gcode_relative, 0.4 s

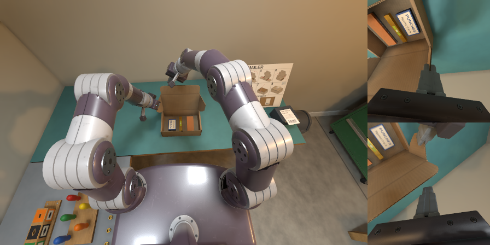R 593 56 1075, 35 43 -83, 14 86 50, 0. L 524 141 954, 46 -22 -86, 45 89 1, 2. Base. Head -2 60. Camera 12 0 1625, 50 -1 -86, -3 -100 0

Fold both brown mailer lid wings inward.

T1 G91 G1 X2.1 Y0.4 Z-27.8 A0.2 B0.1 C0.0 S0.2
T2 G91 G1 X-0.5 Y0.0 Z0.4 A0.0 B0.0 C0.0 S0.0
